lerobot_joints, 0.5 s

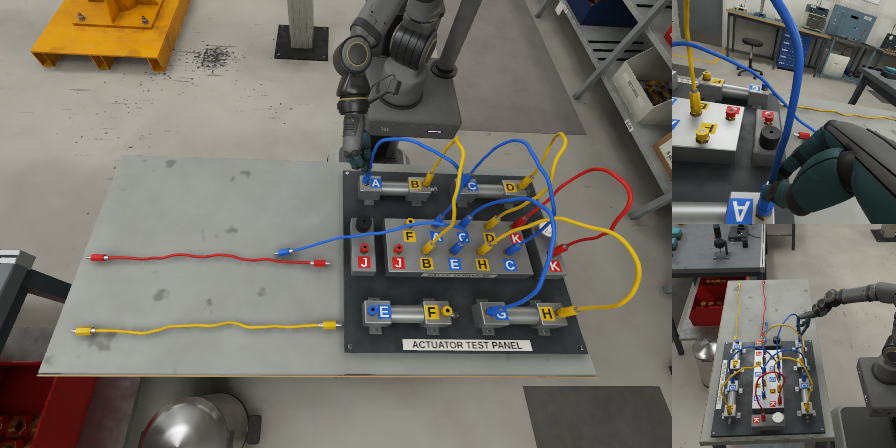R joints 32 -1 -3 121 55 36 -38, 462 -131 930, 22 45 -87, 90 -44 0, 0, tips 13 31 105, 14 46 106, 5 38 52. Torso joints 430. Base. Camera 876 -219 1482, -45 4 -89, -2 100 5
{"j1.pos": 31.5, "j2.pos": -0.8, "j3.pos": -3.0, "j4.pos": 120.7, "j5.pos": 55.3, "j6.pos": 36.1, "j7.pos": -37.8, "grip.pos": 0, "thumb_x.pos": 12.7, "thumb_y.pos": 30.9, "thumb_z.pos": 104.5, "index_x.pos": 13.6, "index_y.pos": 45.6, "index_z.pos": 105.9, "middle_x.pos": 5.4, "middle_y.pos": 38.0, "middle_z.pos": 52.2, "t1.pos": 429.6, "forward.pos": 0.0, "left.pos": 0.0, "turn_left.pos": 0.0}

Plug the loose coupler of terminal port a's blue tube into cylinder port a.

{"j1.pos": 31.5, "j2.pos": -0.7, "j3.pos": -3.0, "j4.pos": 120.9, "j5.pos": 55.7, "j6.pos": 36.0, "j7.pos": -38.2, "grip.pos": 2, "thumb_x.pos": 12.8, "thumb_y.pos": 25.0, "thumb_z.pos": 103.6, "index_x.pos": 12.6, "index_y.pos": 53.6, "index_z.pos": 105.0, "middle_x.pos": 5.4, "middle_y.pos": 36.9, "middle_z.pos": 60.6, "t1.pos": 430.0, "forward.pos": 0.1, "left.pos": 0.0, "turn_left.pos": 0.0}
